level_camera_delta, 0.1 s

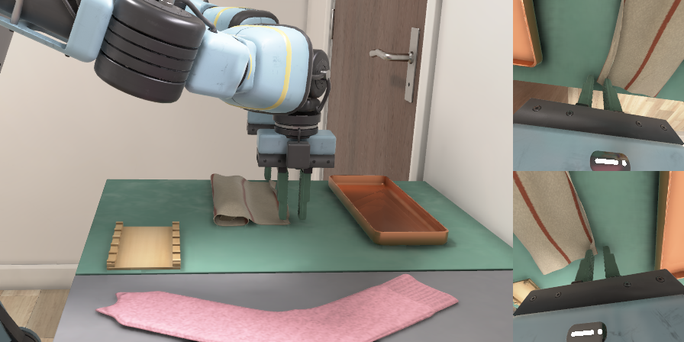R 68 318 968, 1 100 0, 100 -1 6, 18. L 48 317 1183, -1 100 -1, -100 -1 -5, 18. Base. Camera 339, 1 26 97, 100 -4 0

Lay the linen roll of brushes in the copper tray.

R500492500 L500492500500500500501 B500500500
